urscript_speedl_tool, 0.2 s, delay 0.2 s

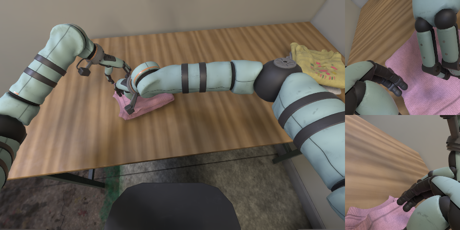R -164 455 326, -14 99 5, -77 -14 62, 44, tips 13 11 105, 18 68 106, 3 67 106. L -204 455 416, -9 100 -5, -88 -10 -46, 45, tips 13 -11 104, 18 -68 105, 3 -68 105. Base. Head 0 52. Camera 530, 0 87 49, 100 0 0

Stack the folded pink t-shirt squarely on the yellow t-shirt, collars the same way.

speedl(in_tool([-0.057, -0.014, -0.007, 0.10, -0.09, 0.57]), a=5) # right
rq_move(115) # right
set_thumb([0.000, 0.000, 0.000]) # right
set_index([0.000, 0.000, 0.000]) # right
set_middle([0.000, 0.000, 0.000]) # right
speedl(in_tool([-0.007, -0.057, -0.004, 0.13, -0.01, 0.00]), a=5) # left
rq_move(115) # left
set_thumb([0.000, 0.000, 0.000]) # left
set_index([0.000, 0.000, 0.000]) # left
set_middle([0.000, 0.000, 0.000]) # left
set_base([0.000, 0.000, 0.00])
set_head([0.00, 0.00])
